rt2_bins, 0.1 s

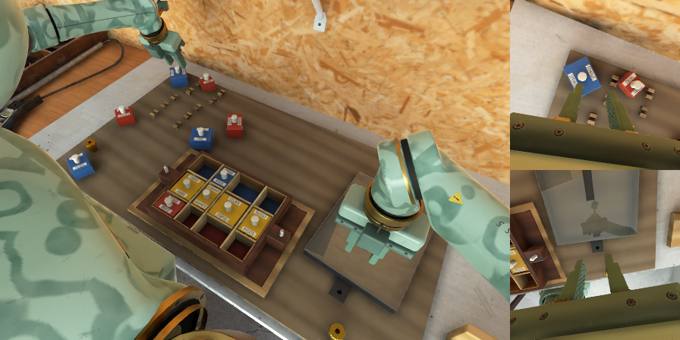R 398 -299 157, 0 0 -100, 1 -100 0, 30. L 706 389 104, 41 5 -91, 13 -99 0, 36. Base. Camera 114 -270 639, 53 34 -78, 54 -84 0

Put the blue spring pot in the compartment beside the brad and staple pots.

0 128 128 128 128 128 128 186 132 133 124 127 128 126 172 128 128 128
